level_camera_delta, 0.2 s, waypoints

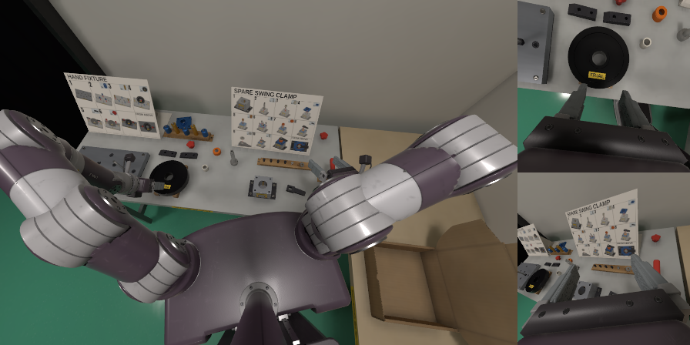R 229 589 343, -34 43 84, 94 22 27, 94. L -423 714 313, 6 92 38, 99 0 -15, 60. Base. Camera 879, 0 89 46, 100 0 0

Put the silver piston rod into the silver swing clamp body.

R502505504497499499500
